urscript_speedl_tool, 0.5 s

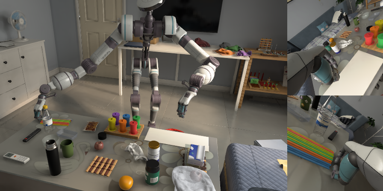R -826 961 1601, -1 100 -7, -20 -7 -98, 0, tips 24 45 133, 27 72 135, 9 54 93. L 297 748 1366, 0 100 0, 60 0 80, 21, tips 21 -37 153, 30 -79 155, 6 -79 155. Camera 967, 1 41 91, 100 -3 0

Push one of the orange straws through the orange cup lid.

speedl(in_tool([0.008, 0.001, -0.011, 0.00, 0.00, 0.00]), a=5) # right
rq_move(255) # right
set_thumb([0.000, 0.000, 0.000]) # right
set_index([0.000, 0.000, 0.000]) # right
set_middle([0.000, 0.000, 0.000]) # right
speedl(in_tool([0.000, 0.000, 0.000, 0.00, 0.00, 0.00]), a=5) # left
rq_move(208) # left
set_thumb([0.000, 0.000, 0.000]) # left
set_index([0.000, 0.000, 0.000]) # left
set_middle([0.000, 0.000, 0.000]) # left
